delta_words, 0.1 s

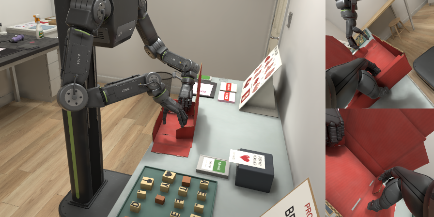R 71 560 1024, 1 100 0, 100 -1 -9, 61, tips 13 4 105, 17 77 106, 4 79 105, -11 76 102, -23 75 92. L 121 601 1243, 0 100 1, 22 -1 97, 29, tips 13 -19 104, 18 -60 105, 3 -60 105, -11 -58 102, -24 -58 92. Base. Camera 1430, 2 44 90, 100 -5 0

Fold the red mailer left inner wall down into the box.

R left 4 up 21 away 37 tipaway 1 ccw 1 tipright 3 close 54t503540490i500478498m500485498r500498500l500501500 L down 3 away 3 tipaway 2 cw 1 close 17t500489497i500509498m500504499r500502499l500503500 B500500500
